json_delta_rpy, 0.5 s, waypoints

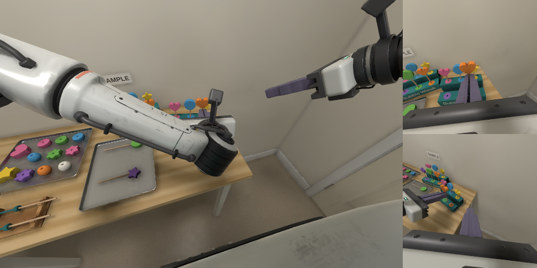R 428 -294 238, 71 28 -65, 37 -93 0, 0. L 502 -118 142, 90 -16 -41, -17 -98 1, 3. Base. Camera 146 -20 445, 65 -17 -74, -25 -97 0

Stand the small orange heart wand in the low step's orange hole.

{"right": {"position": {"x": 0.3, "y": 0.4, "z": 0.4}}, "left": {"position": {"x": 10.0, "y": -16.2, "z": -11.3}, "rotation": {"roll": 0.7, "pitch": -0.4, "yaw": -0.4}, "grip": 0.00}}
